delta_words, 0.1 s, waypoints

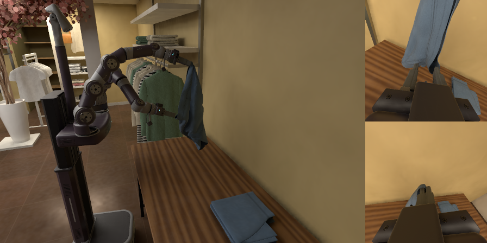R 36 141 1350, 93 36 -1, 14 -40 -91, 3. L -74 444 1270, 83 40 39, 49 -18 -85, 39. Base. Camera 877, 0 36 93, 100 1 0

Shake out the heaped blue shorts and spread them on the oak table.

R right 0 tipaway 0 open 1 L right 7 down 3 away 1 tipaway 0
